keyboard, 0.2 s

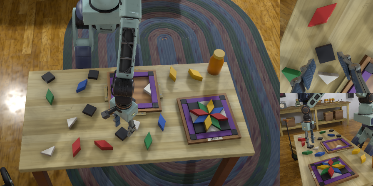R -9 1282 739, 1 100 0, -76 1 65, 58. Base. Camera 1334, 4 81 58, 100 -4 0

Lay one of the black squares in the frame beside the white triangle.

> d1 f10
